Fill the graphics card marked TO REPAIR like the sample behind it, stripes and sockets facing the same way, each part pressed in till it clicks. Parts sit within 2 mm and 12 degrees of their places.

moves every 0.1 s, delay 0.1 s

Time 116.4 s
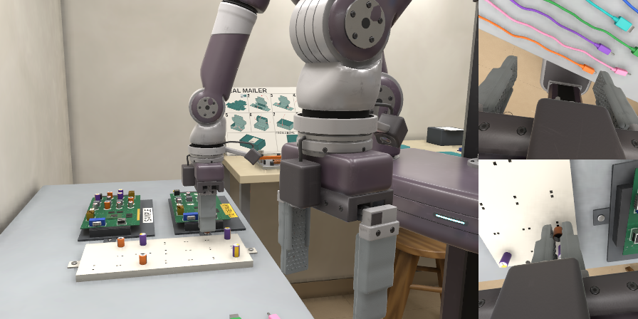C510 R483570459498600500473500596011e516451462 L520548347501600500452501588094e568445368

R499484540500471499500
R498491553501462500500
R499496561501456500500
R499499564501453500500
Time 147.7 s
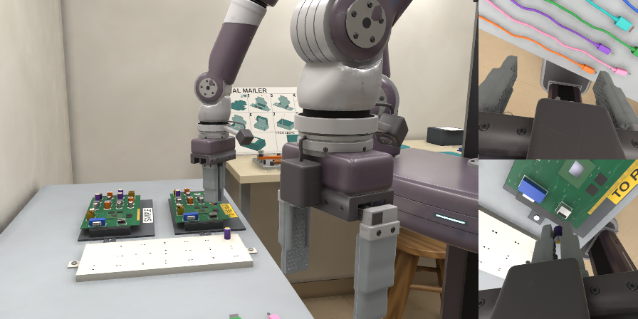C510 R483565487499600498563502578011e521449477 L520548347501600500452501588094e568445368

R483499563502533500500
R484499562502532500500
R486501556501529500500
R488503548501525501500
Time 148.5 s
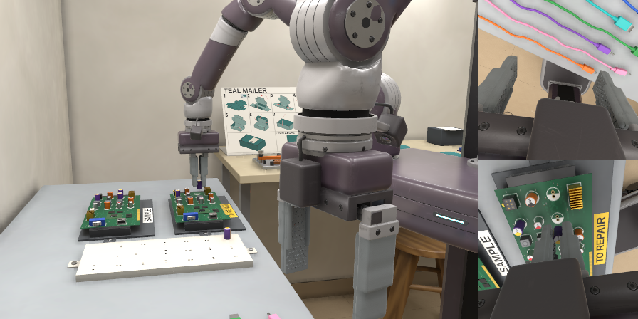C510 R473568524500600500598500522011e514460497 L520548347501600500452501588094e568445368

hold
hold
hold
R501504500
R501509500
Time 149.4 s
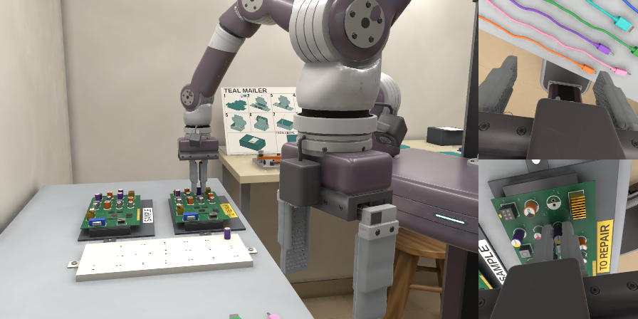C510 R473572524499600500598501522011e512462498 L520548347501600500452501588094e568445368

R501507500
R501508500
R501505500
R501499500500501500500
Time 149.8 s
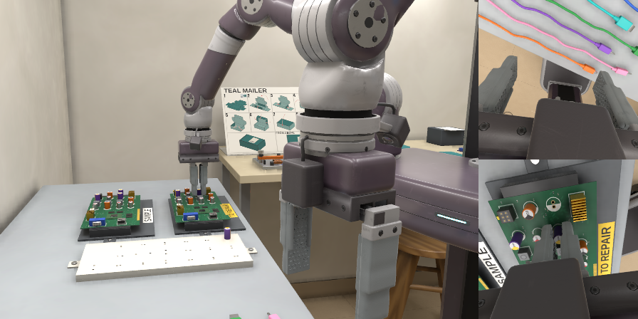C510 R473573524499600500598501522011e511463499 L520548347501600500452500588094e568445368

hold
R501498500
hold
hold
R501498500500500500510
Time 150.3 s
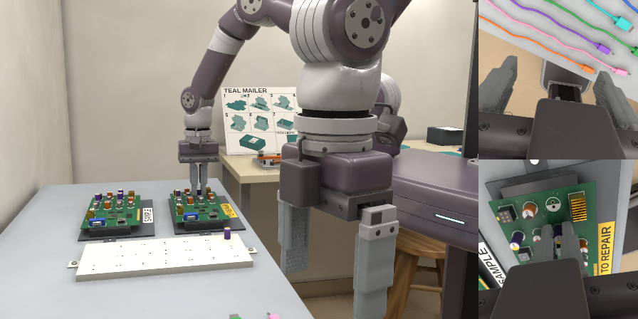C510 R473573524499600500598501521011e512463498 L520548347501600500452501588094e568446368

R501498500500500500508
hold
hold
R501494499
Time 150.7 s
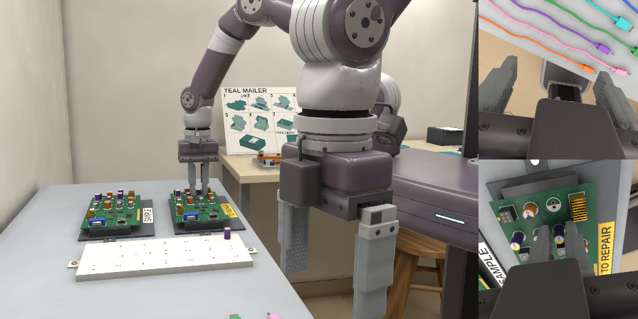C510 R473573524499600500598501521019e512463498 L520548347501600500452501588094e568445368

R501485499
R503483494
R507489484
R510496471
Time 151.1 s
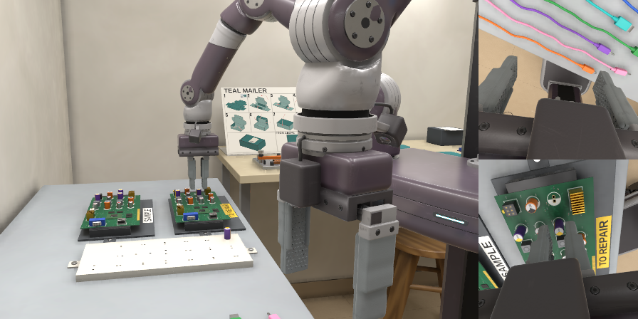C510 R474568522499600500598501521019e514459495 L520548347501600500452501588094e568445368

R513498460
R516498452
R518499447
R518499445
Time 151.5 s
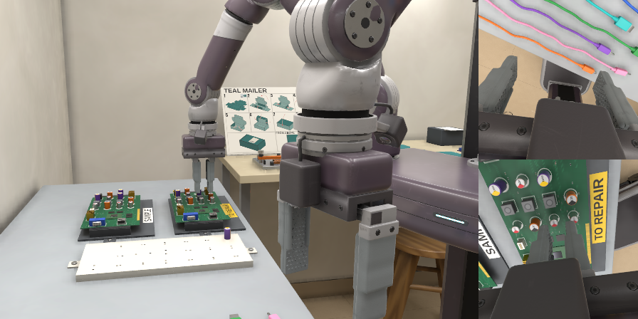C510 R479568504499600501598501521019e517453484 L520548347501600500452501588094e568445368

R518499445
R518499444
R519499444
R518500448
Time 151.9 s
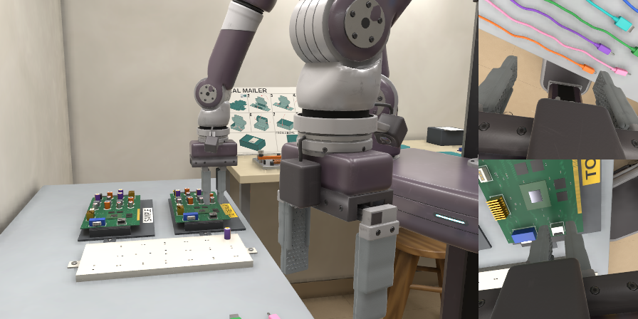C510 R487568480499600501598501521019e521449471 L520548347501600500452501588094e568446368

R515501454
R512504464
R509508475
R505508485
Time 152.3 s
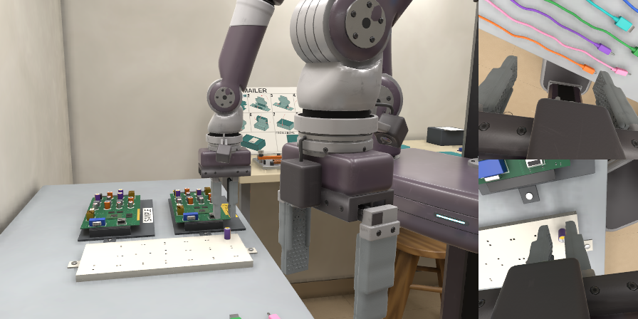C510 R492569462499600501598501521019e522449463 L520548347501600500452501588094e568445368

hold
hold
R501499500
hold
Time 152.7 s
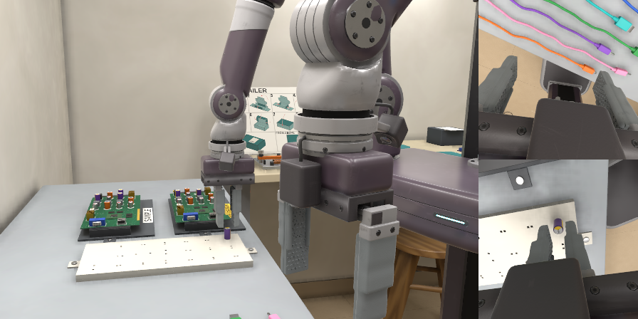C510 R493571459499600500598501521019e522450462 L520548347501600500452501588094e568445368

R501503500
R500509500
R500512500
R501509500
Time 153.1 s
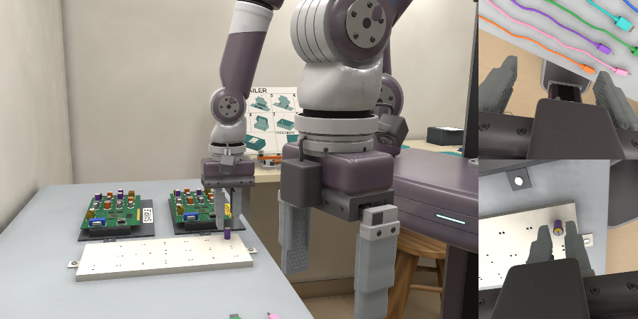C510 R493574459499600500598501521019e519452462 L520548347501600500452501588094e568446368

R502505500
hold
hold
hold
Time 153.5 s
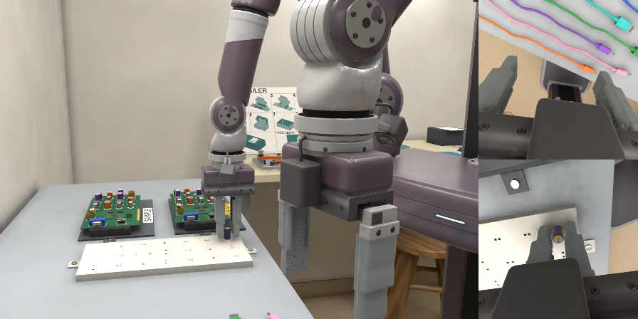C510 R493576459499600500598501521019e518453462 L520548347501600500452501588094e568445368

R500499500500500500481
hold
hold
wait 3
R501490500
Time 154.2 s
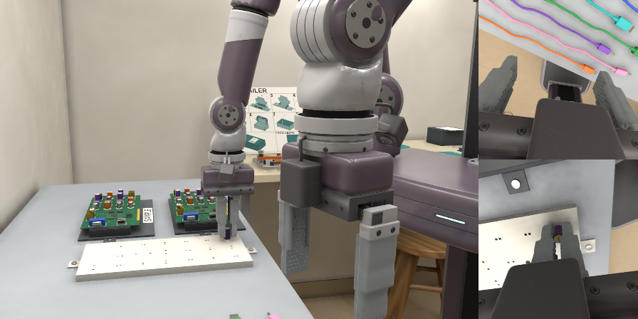C510 R493576459499600500598501521011e518453462 L520548347501600500452501588094e568445368

R501481502500499501500
R500478508500491500500
R497479515500480500500
R493484525500469500500
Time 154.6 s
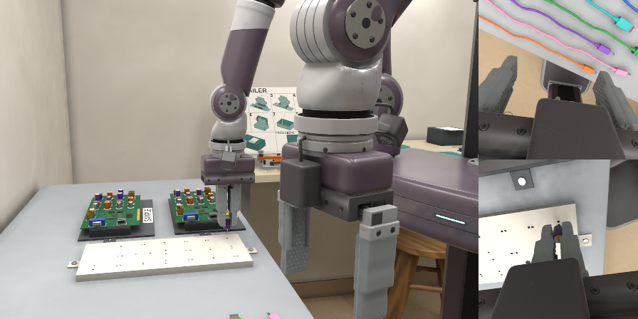C510 R492568461499600499595502531011e524447464 L520548347501600500452501588094e568445368

R491491533501461500500
R490496537501455500500
R489499539501451500500
R489500540501450500500
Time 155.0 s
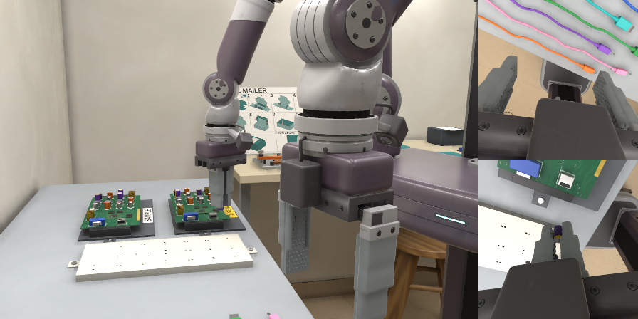C510 R488565475499600499560502580011e523447472 L520548347501600500452501588094e568446368

R490500540501450500500
R490500540501450500500
R489500541501450501500
R489500541501450501500
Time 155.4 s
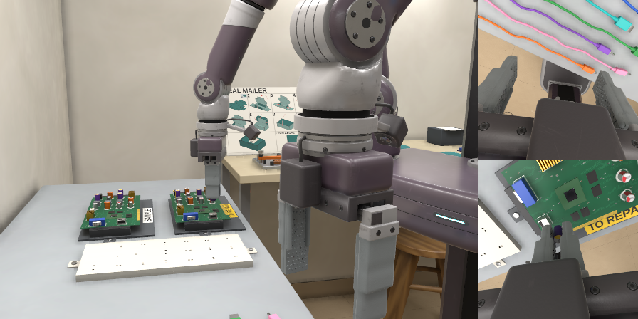C510 R483565493500600499489501599011e520450481 L520548347501600500452501588094e568445368

R489499540502451501500
R489499540502450501500
R489500540501450500500
R489500540501450500500
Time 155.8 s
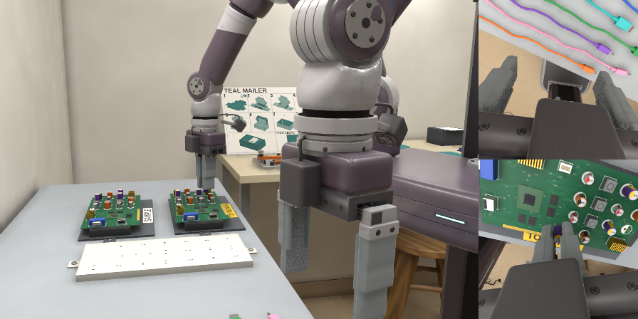C510 R478565510499600499424500565011e517454491 L520548347501600500452501588094e568445368

R490500539501451500500
R491500536501456501500
R492502530501463501500
R494506522501472501500
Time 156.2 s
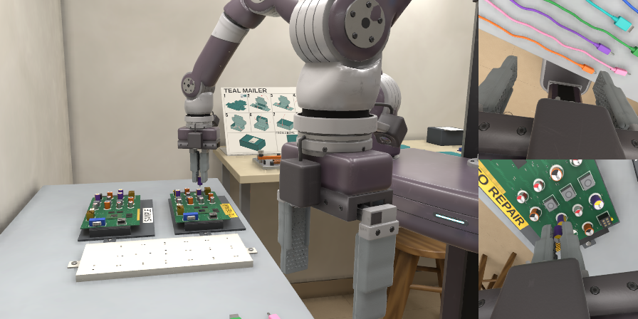C510 R473565527499600499400499502011e514460499 L520548347501600500452501588094e568445368

R497509514501481500500
R499506507501491500500
hold
hold
